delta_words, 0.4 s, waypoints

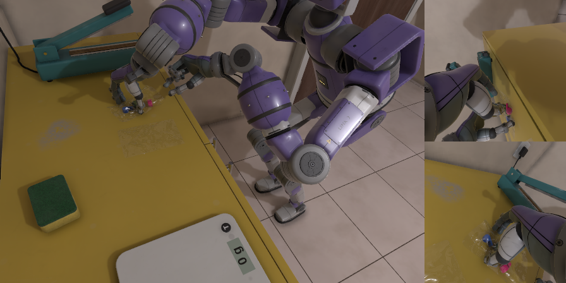R -188 473 590, 0 100 1, -82 -1 57, 57, tips 14 10 125, 23 83 125, 6 82 125, -10 40 66. L -84 445 637, -78 50 -38, 44 0 -90, 13, tips 15 -27 124, 15 -67 125, 6 -44 75, -10 -40 66. Camera 488, 5 71 70, 100 -7 0

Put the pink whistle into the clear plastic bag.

R right 2 up 24 away 1 tipaway 0 close 2t501501499i500500500m500500500r500500501 L right 36 up 17 near 4 open 15t500509500i500490500m500500500r500500500
